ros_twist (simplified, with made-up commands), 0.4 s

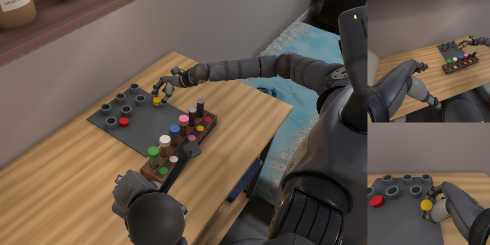R 683 -257 38, 26 48 -84, 88 -47 0, 30, tips 15 23 124, 24 68 125, 6 68 125, -10 40 63, -21 40 57. L 334 285 363, -12 -50 -86, -99 10 8, 96, tips 15 12 123, 21 -106 124, 4 -106 125, -13 -107 122, -28 -104 102. Base. Camera 144 569 907, 32 -63 -71, -87 -50 5

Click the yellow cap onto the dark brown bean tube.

right_twist: {linear: {x: -0.133, y: 0.039, z: 0.122}, angular: {x: 0.00, y: 0.00, z: 0.44}}
right_gripper: {position: 0.015}
right_thumb: {thumb_x: 0.000, thumb_y: 0.000, thumb_z: 0.000}
right_index: {index_x: 0.000, index_y: -0.003, index_z: 0.000}
right_middle: {middle_x: 0.000, middle_y: 0.000, middle_z: 0.000}
right_ring: {ring_x: 0.000, ring_y: 0.000, ring_z: -0.007}
right_little: {little_x: 0.001, little_y: 0.000, little_z: -0.003}
left_twist: {linear: {x: 0.000, y: 0.000, z: 0.000}, angular: {x: 0.00, y: 0.00, z: 0.00}}
left_gripper: {position: 0.096}
left_thumb: {thumb_x: 0.000, thumb_y: 0.000, thumb_z: 0.000}
left_index: {index_x: 0.000, index_y: 0.000, index_z: 0.000}
left_middle: {middle_x: 0.000, middle_y: 0.000, middle_z: 0.000}
left_ring: {ring_x: 0.000, ring_y: 0.000, ring_z: 0.000}
left_little: {little_x: 0.000, little_y: 0.000, little_z: 0.000}
cmd_vel: {linear: {x: 0.000, y: 0.000}, angular: {z: 0.000}}
